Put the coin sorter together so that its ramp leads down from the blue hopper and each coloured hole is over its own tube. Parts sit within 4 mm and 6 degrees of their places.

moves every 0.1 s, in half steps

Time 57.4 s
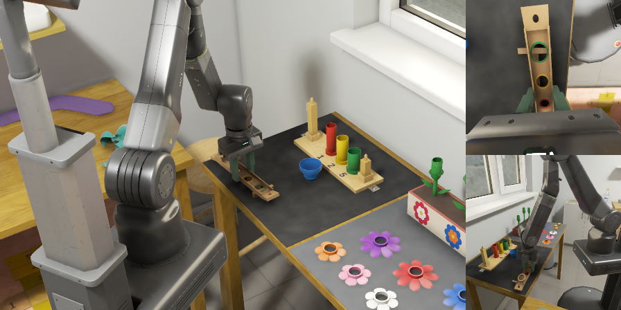C534 R482805668500600500417500445037e458659649

R501480497
R504464500
R513450502503500501500
R534444506504500502500
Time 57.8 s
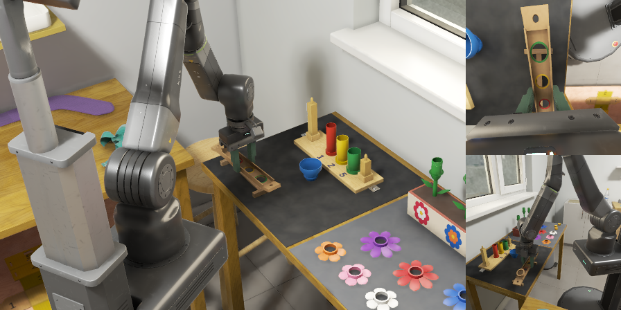C534 R484797669499600501417500445037e457654644

R558444512506502503500
R575450517507504505500
R583454519507502505500
R585458520509502504500
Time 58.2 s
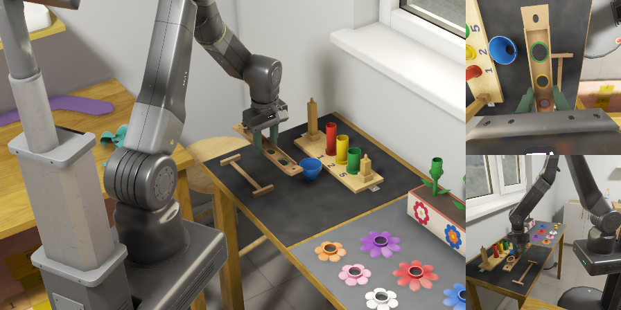C534 R500786673496600506416500446037e464650635

R587462519510504506500
R590466519510504506500
R591468521510504506500
R591470521510504506500
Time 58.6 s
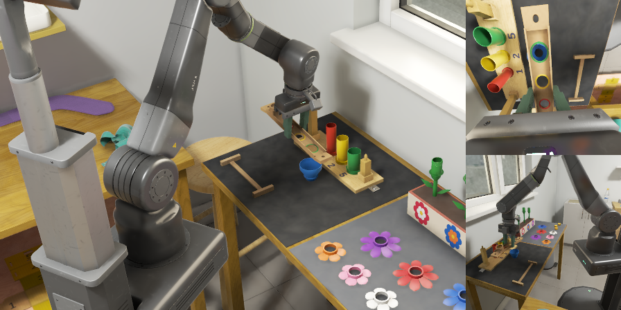C534 R520779677491599514414500449037e474652631

R591474521510504506500
R589478522509502504500
R585482520508502502500
R574492515506502503500
